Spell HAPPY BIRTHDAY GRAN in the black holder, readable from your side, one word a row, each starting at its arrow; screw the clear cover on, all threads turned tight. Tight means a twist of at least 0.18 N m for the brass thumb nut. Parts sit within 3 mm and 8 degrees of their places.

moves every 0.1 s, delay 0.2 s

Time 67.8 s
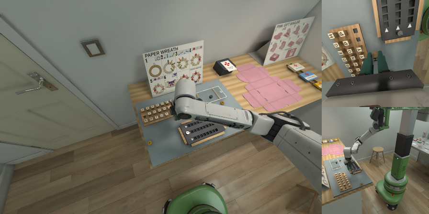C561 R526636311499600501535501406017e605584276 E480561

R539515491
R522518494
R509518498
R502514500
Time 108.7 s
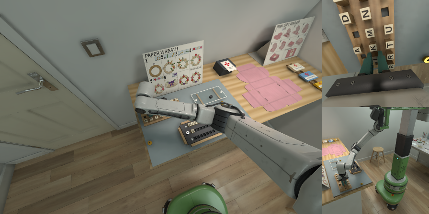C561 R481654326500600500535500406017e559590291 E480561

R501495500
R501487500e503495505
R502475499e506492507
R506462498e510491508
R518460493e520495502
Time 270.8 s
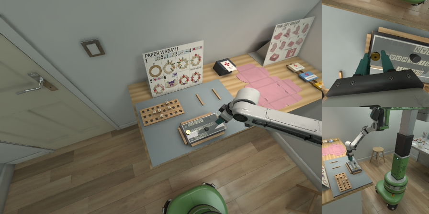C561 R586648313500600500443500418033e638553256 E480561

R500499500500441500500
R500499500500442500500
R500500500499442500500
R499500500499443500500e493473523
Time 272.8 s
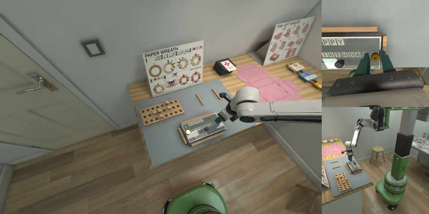C561 R586647313500600500587501550033e637535269 E480561

hold
hold
R500500500500506500500e503507492
R500500499500518500500e505524480
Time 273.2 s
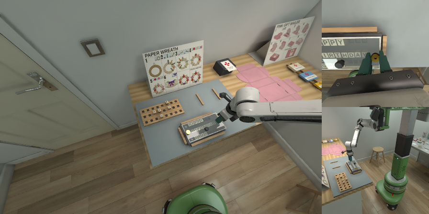C561 R586647313499600500587501550023e637535269 E480561

R500500499500533500500e506533472
R500500500500547500500
R500500500500555500500
R499500499501558500500
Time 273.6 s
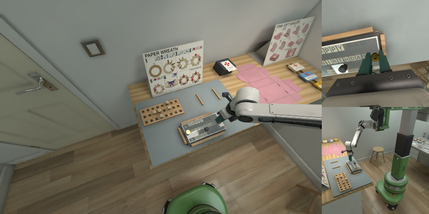C561 R586648313500600500598501519023e638546260 E480561

R499500499501559500500e495537474
R498500499500559500500
R498500500500559500500
R498500500500559500500
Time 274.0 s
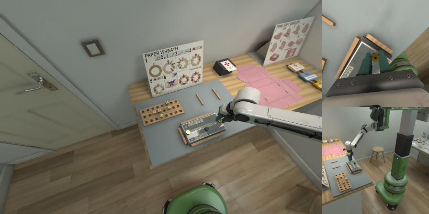C561 R586648313500600500581500441023e637560250 E480561

R498500500501559500500
R498500500501559500500e480539478
R498500500501559500500
R498500500501560500500e478532484
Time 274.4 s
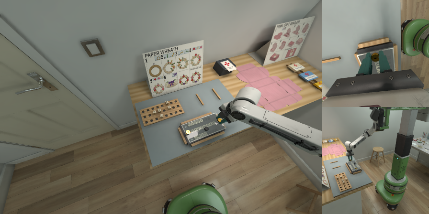C561 R586647313501600500511500401023e631575242 E480561

R498500501501560500500
R498500501501559500500
R498500501501559500500
R499500501501559500500
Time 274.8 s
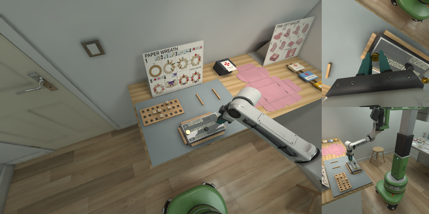C561 R586648313501600499433500426023e621588236 E480561

R499500501501559500500
R499500501501559499500
R500500501501559499500e475517496
R500500500501559499500e491506498
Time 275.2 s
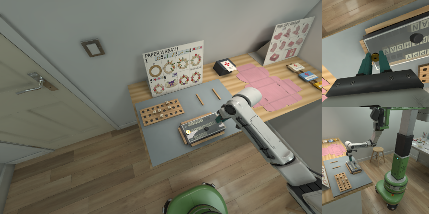C561 R586648313500600499400500499023e605601232 E480561

R501500500501559499500e499501499
R501500500501560499500e501500499
R502500500500560499500e501499500
R502499500500559499500e499500500
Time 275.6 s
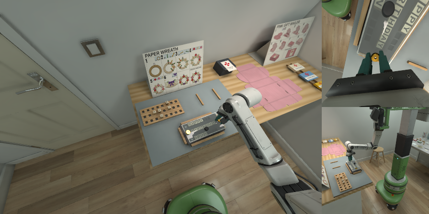C561 R585648313499600500433500574023e603603231 E480561

R502499500500554499500e501499500
R502499500500545499500e507496500
R501499499500531499500e504498500
R501499499500516499500
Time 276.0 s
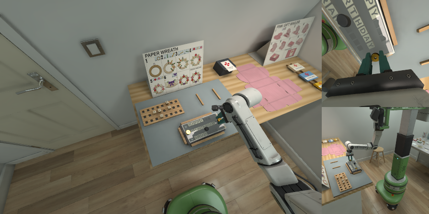C561 R586648313499600500505500600023e603603231 E480561

R501499500
hold
hold
R501499500500500499510
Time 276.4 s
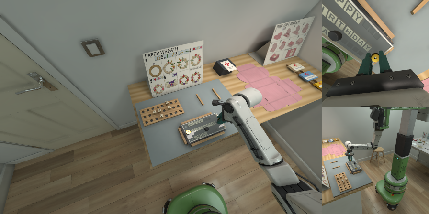C561 R586648313499600500526500597023e603603231 E480561

hold
hold
hold
hold
hold
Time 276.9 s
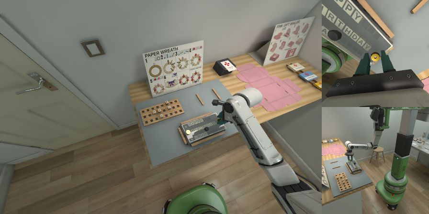C561 R586647313500600500526500597033e603603231 E480561

R500500500500495500500
R500500500500485500500
R500500500500471500500e523484503
R500500500500457500500
R500500500500449500500
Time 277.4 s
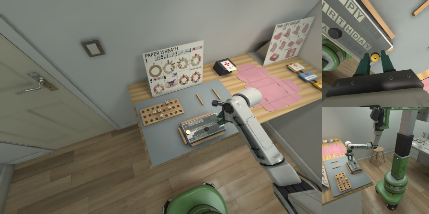C561 R586648313500600500512500599033e608600232 E480561

R500499500500446501500e535469511
R500499500499445501500
R500499500499445500500
R500500500500445500500
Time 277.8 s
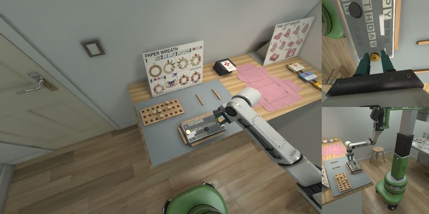C561 R586648313500600500443500582033e622587236 E480561

R500499500500445501500e524465515
R500499500500446501500
R500499500500446500500
R500500500500445500500
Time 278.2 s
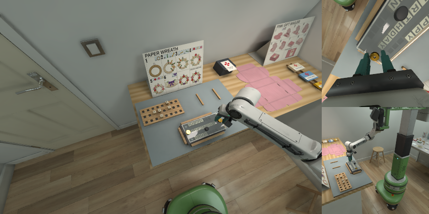C561 R586647313500600500402500518033e631573242 E480561

R500500500499445500500
R500500501499445500500
R500499500500445500500e509465522
R500499500500445500500
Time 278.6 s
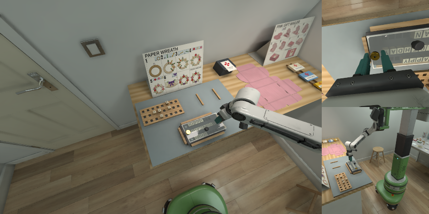C561 R586648313500600500418500443033e637561251 E480561

R500499500500445500500
R500500500500445500500
R500499500500445500500e500474519
R500499500499445500500e499485512
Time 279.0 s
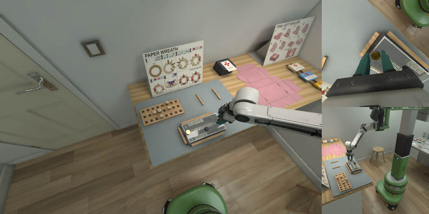C561 R586648313501600500482501402033e638547260 E480561

R500499500499445500500e500495503
R500500500500446500500e500500500
R500500500500446500500e500498501
R500500500500450500500e500498501
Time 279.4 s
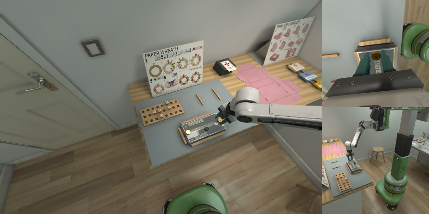C561 R586647313500600500557500418033e638543263 E480561

R500499500500460500500e500496502
R500500500500473500500e500500500
R500499500500487500500
hold
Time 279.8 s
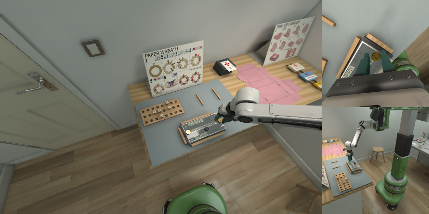C561 R586648313500600500595500468033e638542264 E480561

hold
R500500500
hold
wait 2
R500501500
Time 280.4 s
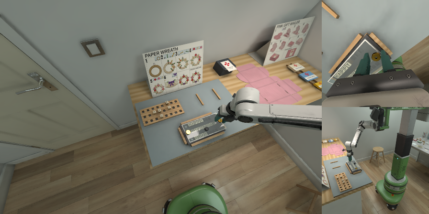C561 R586648313500600500597500474033e638542264 E480561

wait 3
R500499499500500500476
hold
hold
R500500500
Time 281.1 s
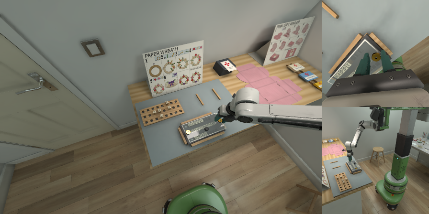C561 R586648313500600500597500474033e638542263 E480561

hold
hold
R499500501500505500500
R499500501500516500500
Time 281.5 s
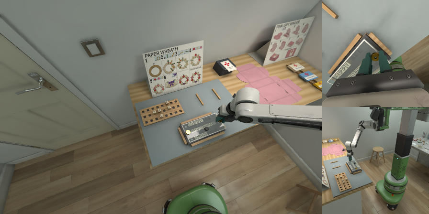C561 R586648313500600500597500474023e638542263 E480561

R499500501500530500500
R499500500500545500500
R499500500500554500500
R498500500501558500500
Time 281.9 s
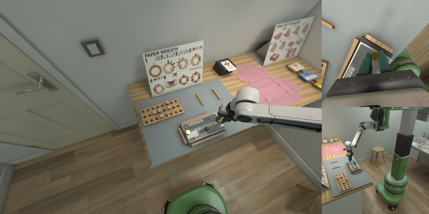C561 R586648313500600500580500439023e638548259 E480561

R498500500501559500500
R498500500501559501500
R498500500501559501500
R498500500501559501500
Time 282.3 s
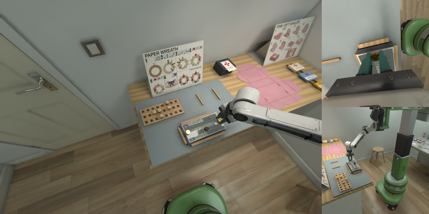C561 R586648313501600500510500400023e636562249 E480561

R498500501501559500500
R499500501501558500500
R499500500501558500500
R499500500501559500500
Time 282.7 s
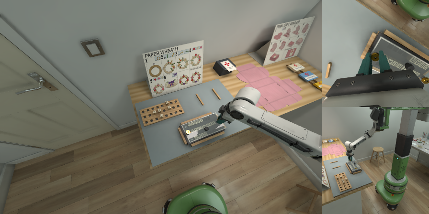C561 R586648313500600499434500425023e630576241 E480561

R499500500501559500500
R500500500501559500500
R500500500501559499500
R500500500501559499500
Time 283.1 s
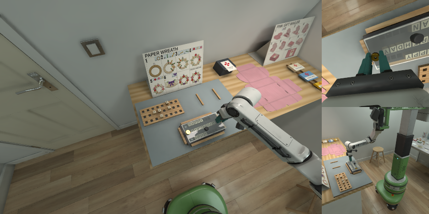C561 R586648313500600499400500499023e618591234 E480561

R500500500501558499500e466526493
R500500500500558500500e481514497
R500500500500553500500e492505499
R501500500500543500500e498501500
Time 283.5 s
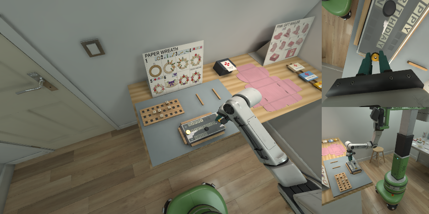C561 R586648313500600500431500573023e606601231 E480561

R501500500500530499500
R501500500500515500500
R500500500500505500500
hold
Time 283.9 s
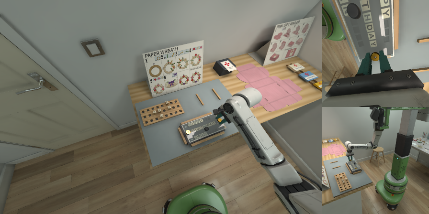C561 R586648313500600500468500595025e604602231 E480561

hold
R500500500500501500525
hold
hold
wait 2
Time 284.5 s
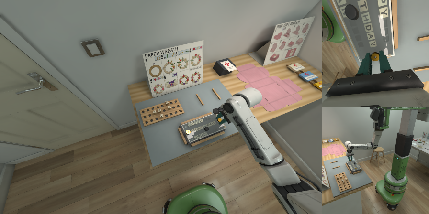C561 R586648313500600500469500595025e604602231 E480561

hold
hold
hold
R500497500e507496501
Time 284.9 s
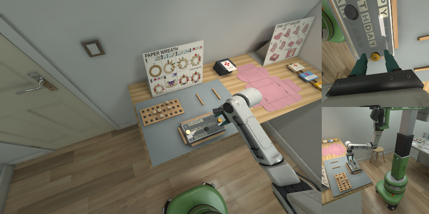C561 R586648313500600500469500595050e603603231 E480561

R500490500e515490503
R501480500e526482506
R501467501e536471510
R504459502e542463514
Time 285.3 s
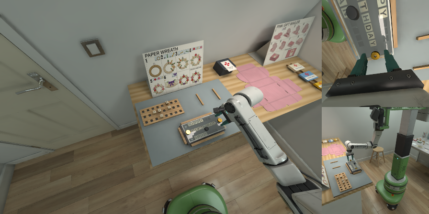C561 R586644313500600500469500595050e609599232 E480561

R507457503e541459515
R509462503e535461513
R508469503e528465510
R507477503e521471507
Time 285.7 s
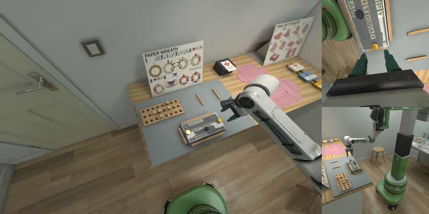C561 R588627314500600500469500595050e625583238 E480561

R505485502e515479505
R503492501e509487503
Re504494501
R500499500
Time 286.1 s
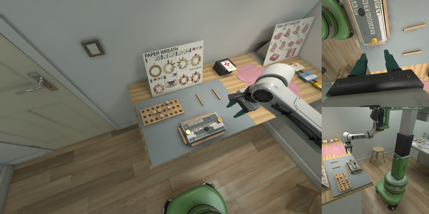C561 R591621315500600499469501595050e632574241 E480561

hold
hold
hold
hold
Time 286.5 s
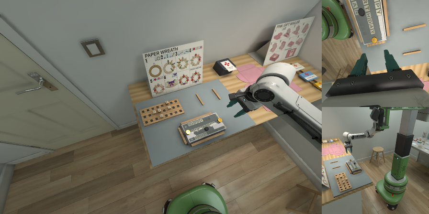C561 R591620315500600499469501595050e632573241 E480561

hold
hold
hold
hold
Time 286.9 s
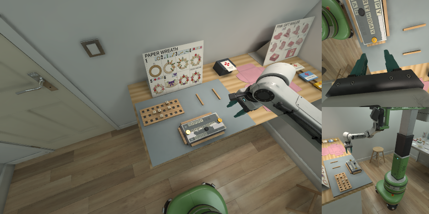C561 R591620315500600499469501595050e632573241 E480561

hold
hold
hold
hold
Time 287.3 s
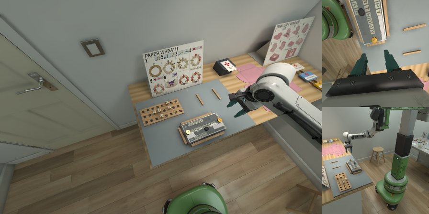C561 R591620315500600499469501595050e632573241 E480561

done
